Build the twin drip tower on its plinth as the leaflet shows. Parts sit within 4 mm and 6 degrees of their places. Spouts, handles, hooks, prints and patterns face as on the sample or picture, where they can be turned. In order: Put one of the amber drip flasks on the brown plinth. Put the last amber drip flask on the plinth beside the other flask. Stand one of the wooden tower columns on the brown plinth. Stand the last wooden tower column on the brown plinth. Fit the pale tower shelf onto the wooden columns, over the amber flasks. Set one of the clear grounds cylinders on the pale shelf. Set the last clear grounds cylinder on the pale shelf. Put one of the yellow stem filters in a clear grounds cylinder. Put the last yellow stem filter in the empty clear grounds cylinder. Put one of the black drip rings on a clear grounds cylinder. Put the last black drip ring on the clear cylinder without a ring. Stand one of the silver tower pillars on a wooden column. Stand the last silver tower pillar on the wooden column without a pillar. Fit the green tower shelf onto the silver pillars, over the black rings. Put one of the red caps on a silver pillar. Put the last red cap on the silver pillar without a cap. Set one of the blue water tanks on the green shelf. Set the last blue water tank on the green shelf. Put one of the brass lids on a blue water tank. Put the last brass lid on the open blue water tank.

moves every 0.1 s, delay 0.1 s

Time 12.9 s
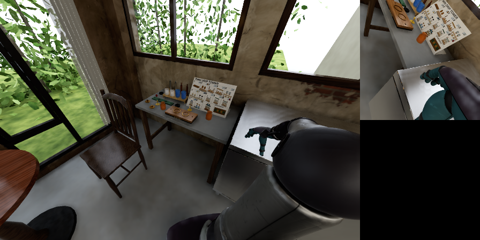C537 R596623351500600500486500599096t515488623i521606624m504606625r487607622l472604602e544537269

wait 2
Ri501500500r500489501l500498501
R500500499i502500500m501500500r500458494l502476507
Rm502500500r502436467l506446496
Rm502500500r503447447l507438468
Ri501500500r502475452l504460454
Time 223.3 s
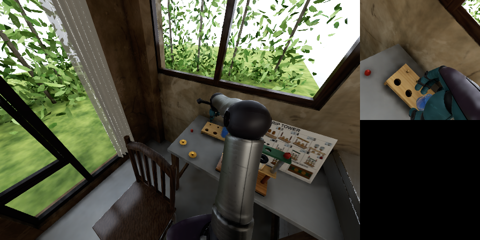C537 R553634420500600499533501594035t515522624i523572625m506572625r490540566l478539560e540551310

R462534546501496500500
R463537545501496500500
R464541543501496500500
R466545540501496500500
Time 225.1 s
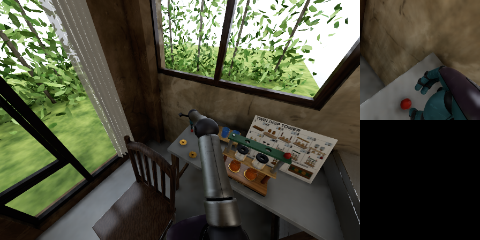C537 R528678450500600500525500597035t515522624i523572625m506572625r490540566l478539560e529590342

R501525498
R501528498
R501524499
R500519499
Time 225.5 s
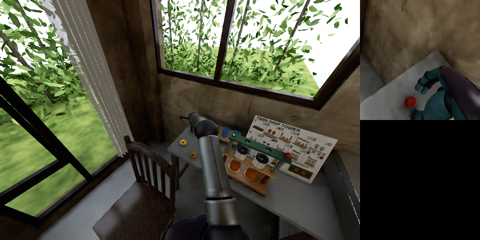C537 R528686450499600500524500597035t515522624i523572625m506572625r490540566l478539560e529594344

R500510499
R500505499
hold
hold
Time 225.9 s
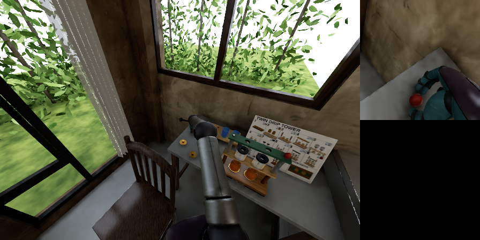C537 R528690450499600500524500597035t515522624i523572625m506572625r490540566l478539560e528596344

hold
hold
hold
R501499499
R502498499
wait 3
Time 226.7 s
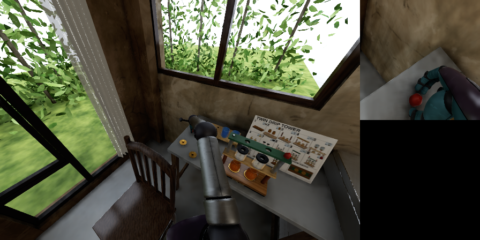C537 R529690450499600500524500597035t515522624i523572625m506572625r490540566l478539560e529596344

Rt500504500i500496500m500496500
hold
Ri500496500
Rt500503500i500496500m500496500
Rt500503500i500496500m500496500
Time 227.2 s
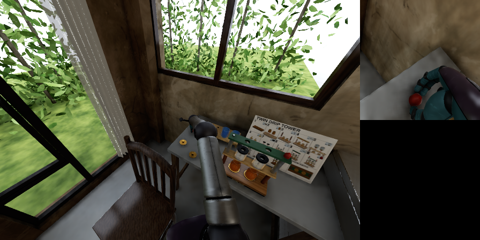C537 R529690450499600500524500597027t515526624i523568625m506568625r490540566l478539560e529596344

Ri500496500
Rt500503500i500496500m500496500
Rt500503500i500496500m500496500
Rt500504500i500498500
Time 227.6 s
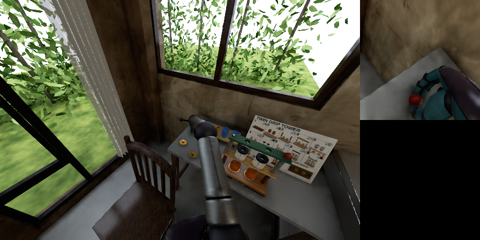C537 R529690450499600500524500597020t515528624i524563625m506563625r490540566l478539560e529596344

Rt500499500i500501500m500496500
Rt500501500i500499500m501500500
Rt501514496i499492498m500495498r500500499l501500499
Rt503527491i498486496m500490495r500500497l501500497
